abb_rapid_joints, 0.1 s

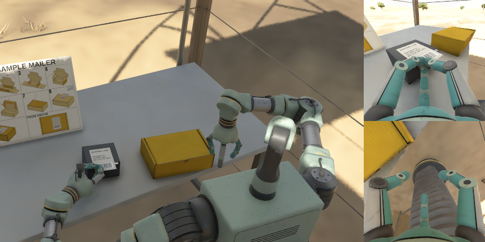R joints 89 36 -82 116 -128 123 12, 425 -146 136, -4 -3 -100, -91 -42 5, 67, tips 0 -42 146, 36 21 147, -36 21 147. L joints 15 57 -26 95 -45 37 -159, 545 275 78, 64 -76 -10, -63 -59 50, 0, tips 0 8 145, 6 -2 146, -7 -4 146. Torso joints 311. Base. Camera -630 634 1291, 69 -39 -62, -40 -91 12
T_ROB_R: MoveAbsJ [89.4,35.7,-81.7,115.6,-127.8,123.4,12.5], vmax, fine, tool0;
T_ROB_R: g_MoveTo 67.3;
T_ROB_R: Set_thumb [0.0,-41.7,146.4];
T_ROB_R: Set_index [36.2,20.8,146.5];
T_ROB_R: Set_middle [-35.8,20.8,146.6];
T_ROB_L: MoveAbsJ [15.2,57.2,-26.1,95.0,-45.5,37.0,-158.8], vmax, fine, tool0;
T_ROB_L: g_MoveTo 0.0;
T_ROB_L: Set_thumb [0.0,7.8,145.5];
T_ROB_L: Set_index [6.2,-2.2,145.5];
T_ROB_L: Set_middle [-6.7,-3.8,146.3];
Set_torso [311.1];
Set_base [0.0,0.0,0.0];

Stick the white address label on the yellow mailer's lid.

T_ROB_R: g_MoveTo 67.6;
T_ROB_R: Set_thumb [0.0,-40.8,146.4];
T_ROB_R: Set_index [36.5,21.1,146.6];
T_ROB_R: Set_middle [-36.2,21.3,146.7];
T_ROB_L: MoveAbsJ [14.3,57.9,-25.5,95.6,-45.1,37.0,-158.9], vmax, fine, tool0;
T_ROB_L: Set_thumb [0.0,-3.2,139.5];
T_ROB_L: Set_index [-8.8,4.8,135.5];
T_ROB_L: Set_middle [9.3,5.2,135.3];
Set_base [-0.3,0.2,0.0];
